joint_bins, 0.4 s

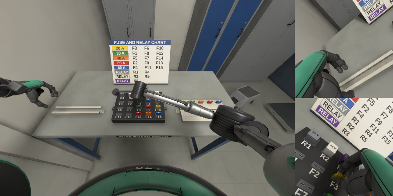R joints 51 15 -74 93 15 -82 70, 484 49 65, 3 -2 -100, 100 2 3, 4, tips 15 38 124, 24 57 125, 6 57 125, -10 42 56, -22 41 51. L joints -29 57 40 121 63 -71 7, 385 447 184, 0 0 -100, -100 1 0, 47, tips 15 -15 124, 24 -78 126, 7 -78 125, -10 -40 66, -22 -39 60. Torso joints 362. Base. Head 0 49. Camera 89 0 555, 64 0 -77, 0 -100 0

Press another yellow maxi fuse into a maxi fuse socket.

125 127 126 122 125 134 129 0 129 141 120 127 122 125 127 121 124 128 128 128 128 129 127 129 129 127 127 128 129 128 126 128 128 128 128 128 128 128 128 128 128 128 128 128 128 128 128 128 128 128 128 128
